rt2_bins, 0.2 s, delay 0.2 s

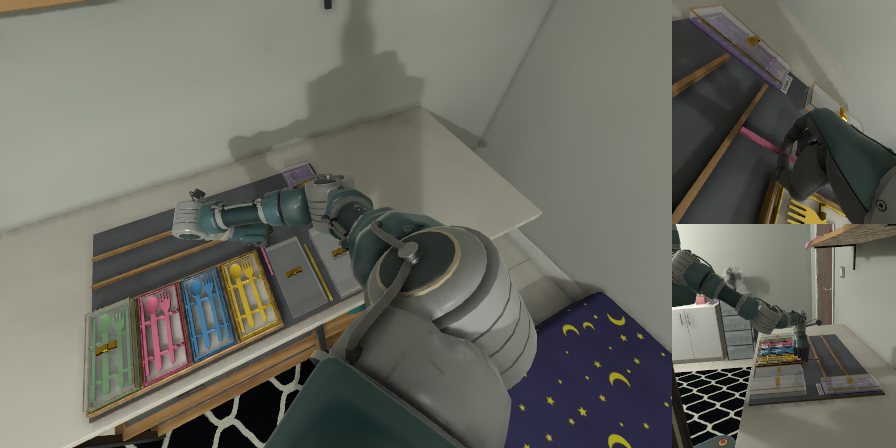R 504 -278 38, -3 -4 -100, -51 -86 5, 0, tips 18 37 106, 19 54 108, 6 44 64, -10 42 58, -21 41 52. Base. Head -56 55. Camera 95 -63 715, 32 -47 -82, -83 -56 0

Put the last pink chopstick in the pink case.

0 128 138 131 128 128 156 255 128 128 128 128 128 128 128 128 128 128 128 128 128 128 128 128 128 128 128 128
